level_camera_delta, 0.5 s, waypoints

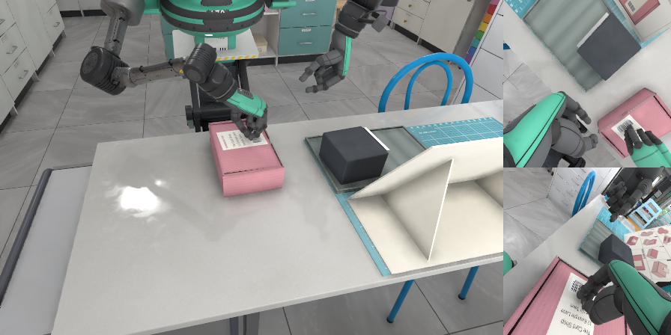R 3 458 661, 2 100 -1, 98 -1 20, 0, tips 14 41 120, 24 45 124, 4 48 124, -10 43 55, -22 43 49. L 144 353 729, -83 53 -17, -52 -85 -11, 10, tips 15 -29 125, 15 -65 126, 7 -43 74, -10 -40 66, -21 -39 59. Base. Camera 1284, 1 65 76, 100 -2 0

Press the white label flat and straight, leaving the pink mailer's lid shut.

R489475497500500501500t502509497i499501501m500497498r500498506l501498505 L501501498500500500501t500500500i499501500m500501500r500500499l499500500 B500500500
